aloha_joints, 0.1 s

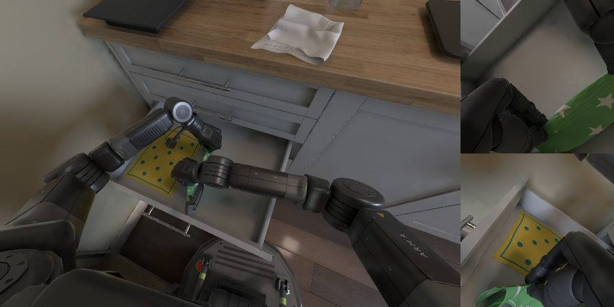R joints 65 -2 -87 92 39 -48 18, 348 253 589, -4 19 -98, 22 96 18, 0, tips 13 38 125, 22 47 124, 5 50 126, -12 47 122, -28 49 109. L joints 55 44 -50 90 78 -74 -68, 511 218 553, 10 16 -98, 10 98 17, 0, tips 14 -39 125, 24 -47 125, 4 -49 125, -13 -47 122, -28 -48 109. Torso joints 110. Base. Head 14 46. Camera 210 22 1154, 44 17 -88, 23 -97 -7
[0.960, 0.760, -0.870, 1.569, 1.363, -1.290, -1.184, 0.00, 0.014, -0.039, 0.125, 0.024, -0.047, 0.125, 0.004, -0.049, 0.125, -0.013, -0.047, 0.122, -0.028, -0.048, 0.109, 1.133, -0.035, -1.523, 1.602, 0.689, -0.833, 0.315, 0.00, 0.013, 0.038, 0.125, 0.022, 0.047, 0.124, 0.005, 0.050, 0.126, -0.012, 0.047, 0.122, -0.028, 0.049, 0.109, 0.110, 0.000, 0.000, 0.000, 0.244, 0.804]

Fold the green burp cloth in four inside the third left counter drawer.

[0.972, 0.744, -0.903, 1.602, 1.317, -1.303, -1.116, 0.00, 0.017, -0.062, 0.115, 0.019, -0.036, 0.120, 0.004, -0.044, 0.122, -0.013, -0.048, 0.122, -0.028, -0.048, 0.109, 1.089, 0.021, -1.528, 1.652, 0.644, -0.791, 0.326, 0.00, 0.017, 0.063, 0.115, 0.019, 0.037, 0.120, 0.005, 0.043, 0.123, -0.012, 0.047, 0.122, -0.028, 0.049, 0.109, 0.110, 0.000, 0.000, 0.000, 0.244, 0.804]
